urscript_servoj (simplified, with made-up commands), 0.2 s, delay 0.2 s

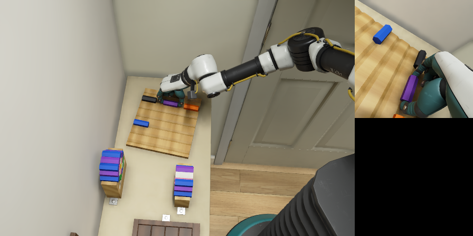R joints -24 57 77 41 -25 37, 312 -636 29, 3 4 -100, 86 -52 0, 34, tips 15 12 125, 15 78 125, 6 43 74, -10 40 66, -22 39 59. Torso joints 452. Camera 533 33 1040, -19 -50 -85, -95 32 2
servoj([-0.4112, 0.9992, 1.3487, 0.7157, -0.4383, 0.6419])
rq_move(165)
set_thumb([0.015, 0.012, 0.125])
set_index([0.015, 0.078, 0.125])
set_middle([0.006, 0.043, 0.074])
set_ring([-0.010, 0.040, 0.066])
set_little([-0.022, 0.039, 0.059])
set_torso([0.452])

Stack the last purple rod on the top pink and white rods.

servoj([-0.4913, 1.0696, 1.4171, 0.6669, -0.4245, 0.7856])
rq_move(207)
set_thumb([0.016, 0.019, 0.124])
set_index([0.016, 0.071, 0.124])
set_middle([0.006, 0.043, 0.071])
set_ring([-0.010, 0.040, 0.063])
set_little([-0.021, 0.039, 0.056])
